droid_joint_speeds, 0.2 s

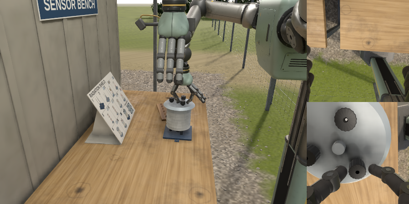R joints 102 33 -120 117 -64 1 -2, 431 -148 208, -4 2 -100, -99 10 4, 30, tips 0 -25 144, 23 103 129, 0 23 146, -23 102 129. L joints 156 51 -140 113 -84 36 -134, 448 354 496, 0 0 -100, 0 -100 0, 126, tips 0 76 145, 23 -74 147, 0 -74 147, -23 -74 147. Torso joints 938. Base. Camera 396 996 660, 15 -91 -38, -99 -16 0

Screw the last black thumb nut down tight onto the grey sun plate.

[0.15, -0.19, -0.21, -0.02, 0.10, 0.05, -2.10, 0.76, 0.000, 0.000, 0.000, 0.000, 0.000, 0.000, 0.000, 0.000, 0.000, 0.000, 0.000, 0.000, 0.00, 0.00, 0.00, 0.00, 0.00, 0.00, 0.00, 0.00, 0.000, 0.000, 0.000, 0.000, 0.000, 0.000, 0.000, 0.000, 0.000, 0.000, 0.000, 0.000, 0.001, 0.000, 0.000, 0.00]
